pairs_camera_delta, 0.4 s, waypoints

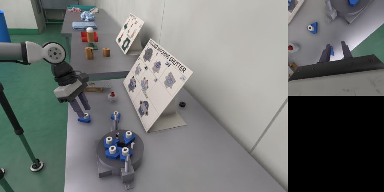R -225 54 618, 26 84 47, -22 53 -82, 34. Base. Camera 503, 8 -83 -56

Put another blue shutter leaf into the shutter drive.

position x=-34 y=-14 z=+51 rotation rx=+0.0 ry=+0.4 rz=+1.1 | base forward=+1 left=+0 turn_left=+0.0
